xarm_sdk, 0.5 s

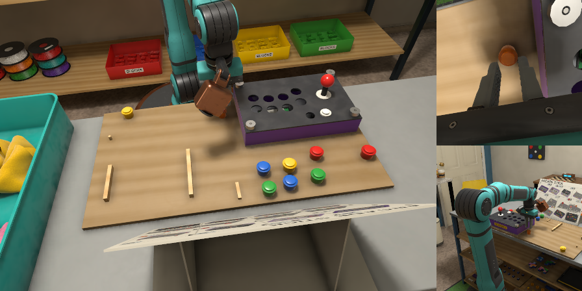R 498 -44 71, 0 0 -100, 33 94 0, 24. Camera 1073 -308 610, -61 25 -75, 45 89 -6
arm.set_servo_cartesian([497.6, -43.7, 71.1, 179.9, -0.1, 160.6])
arm.set_gripper_position(186)

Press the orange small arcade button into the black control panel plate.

arm.set_servo_cartesian([496.1, -45.0, 62.4, 180.0, 0.0, 160.6])
